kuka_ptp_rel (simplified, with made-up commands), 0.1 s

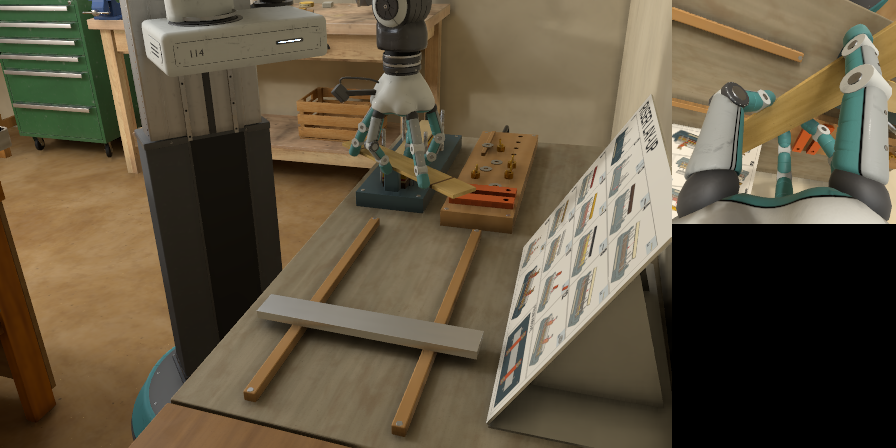R joints -24 33 115 0 32 -73, 496 191 102, 1 0 -100, -12 99 0, 45, tips 0 -30 146, 94 -32 143, 17 26 146, -18 26 146, -96 -32 143. Torso joints 815. Camera 1382 -328 491, -82 37 -44, 43 90 -5

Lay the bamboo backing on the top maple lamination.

PTP_REL {A1 -2.95, A2 -1.87, A3 2.13, A4 0.02, A5 -0.19, A6 8.19}
GRIP(30.5)
